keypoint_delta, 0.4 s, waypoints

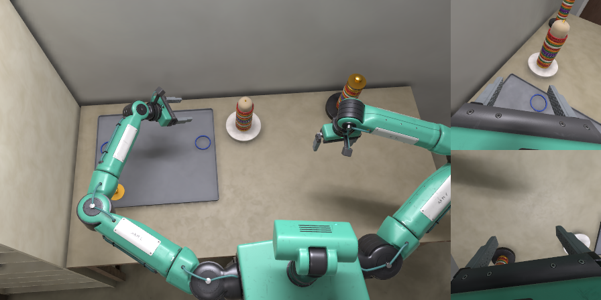R 358 1211 566, 0 100 0, -99 0 -15, 110. L -163 1324 767, 72 58 38, 46 1 -89, 84. Base. Camera 2281, 0 91 41, 100 0 0

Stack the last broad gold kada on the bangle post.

R500500500 L374543473485501577426501531 B500500500
